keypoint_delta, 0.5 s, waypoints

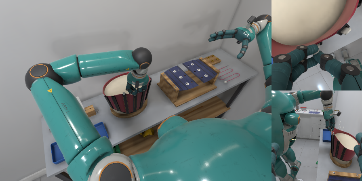R 376 391 585, -85 16 -51, -53 -10 84, 126, tips 0 -75 146, 12 74 147, -12 74 147. L -24 546 472, -13 97 21, 98 15 -11, 0, tips 0 3 145, 12 -5 146, -12 -5 145. Base. Camera 804, -3 75 66, 100 4 0

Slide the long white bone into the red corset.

R500501500499498500499498500 L505530507485501494486498493t500491496i500511495m500505498 B500501500
